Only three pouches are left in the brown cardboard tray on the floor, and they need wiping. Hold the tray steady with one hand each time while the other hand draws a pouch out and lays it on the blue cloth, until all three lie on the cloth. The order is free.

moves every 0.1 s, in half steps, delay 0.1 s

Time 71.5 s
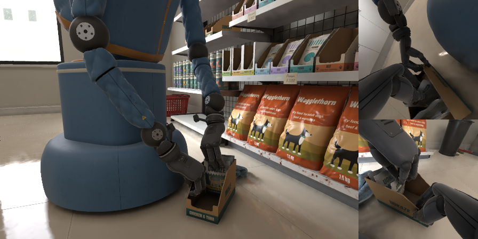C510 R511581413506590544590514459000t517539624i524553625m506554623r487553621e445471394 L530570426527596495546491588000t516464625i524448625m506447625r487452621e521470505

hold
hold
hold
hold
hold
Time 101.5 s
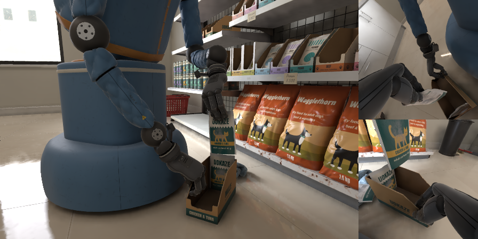C510 R511581413506590544590514459000t517539624i524553625m506554624r487553621e445471394 L531529427527596496546491588000t511464625i523454623m506448626r487452621e520469524

L521498525500520498500
L529498536500528498500
L534498545503534496500
L536500547503536496500
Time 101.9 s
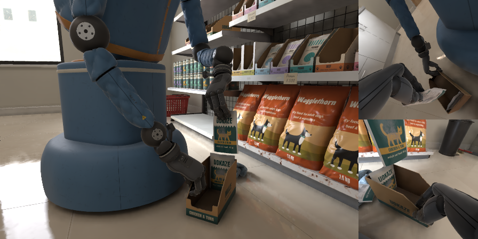C510 R511581413506590544590514459000t517539624i524553625m506554624r487553621e445471394 L537529434528596491563489577000t512464625i523454623m506448626r487452621e531465529

L538500548503536496500
L536502547503536496500
L538506548503536496500
L538514548503536496500
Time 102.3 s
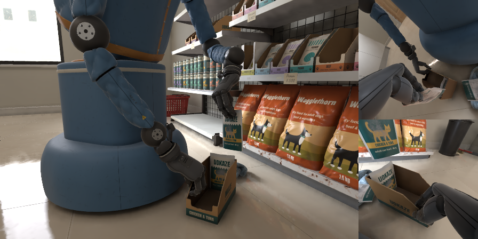C510 R511581413506590544590514459000t517539624i524553625m506554624r487553621e445471394 L545530445527595485581486557000t512465625i523453624m506449626r487452621e543459534

L538518546501536496500
L536524547501536496500
L536526547503538496500
L536526547503538496500
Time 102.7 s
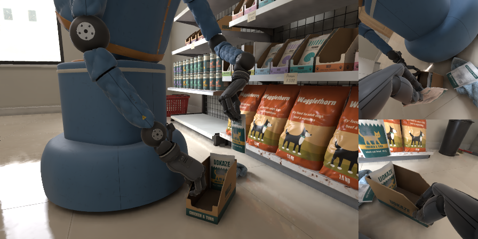C510 R511581413506590544590514459000t517539624i524553625m506554624r487553621e445471394 L553536455525595479593483532000t513464625i523453624m506449626r487452621e549454536

L538526546503536496500
L538526546503536494500
L538526546503536494500
L536528547503536496500
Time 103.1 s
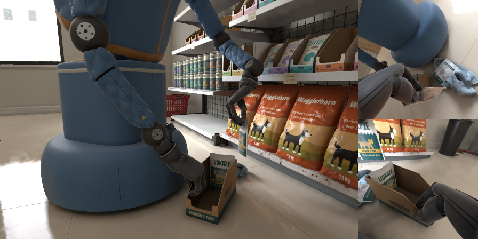C510 R511581413506590544590514459000t517539624i524553625m506554624r487553621e445471394 L562542465521594474598480505000t513464625i523453624m506450625r487452621e553452535

L532532545501536494500
L518544533500526488500
L497560522500516482500
L480566513499508478500
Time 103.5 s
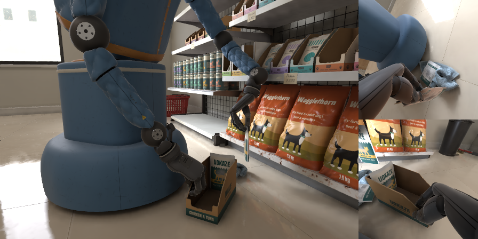C510 R511581413506590544590514459000t517539624i524553625m506554624r487553621e445471394 L566551472521593471596474487000t514465625i524453624m506450625r487452621e554452533

L473560508496502471500
L465544505494500467500
L463528505495500465500
L463520507495500463500
